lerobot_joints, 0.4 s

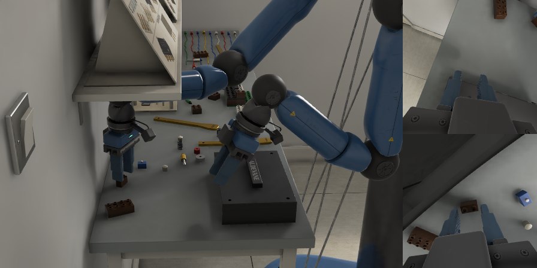R joints -20 45 52 -2 -96 56, 656 -20 819, 3 -3 -100, -60 -80 0, 39. L joints -7 -5 137 -1 -102 6, 452 176 891, 48 -4 -88, -1 -100 4, 31. Torso joints 606. Base. Camera 726 1242 1505, -19 -89 -42, -98 22 -1
{"right_j1.pos": -19.5, "right_j2.pos": 45.1, "right_j3.pos": 51.9, "right_j4.pos": -2.1, "right_j5.pos": -95.6, "right_j6.pos": 55.8, "right_grip.pos": 41, "left_j1.pos": -6.6, "left_j2.pos": -5.5, "left_j3.pos": 136.5, "left_j4.pos": -0.9, "left_j5.pos": -102.3, "left_j6.pos": 6.2, "left_grip.pos": 33, "t1.pos": 606.5, "forward.pos": 0.0, "left.pos": 0.0, "turn_left.pos": 0.0}

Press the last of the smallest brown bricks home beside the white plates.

{"right_j1.pos": -20.1, "right_j2.pos": 43.9, "right_j3.pos": 53.8, "right_j4.pos": -4.5, "right_j5.pos": -94.6, "right_j6.pos": 55.0, "right_grip.pos": 41, "left_j1.pos": -6.6, "left_j2.pos": -5.5, "left_j3.pos": 136.5, "left_j4.pos": -0.9, "left_j5.pos": -102.3, "left_j6.pos": 6.2, "left_grip.pos": 33, "t1.pos": 606.5, "forward.pos": 0.0, "left.pos": 0.2, "turn_left.pos": 0.0}
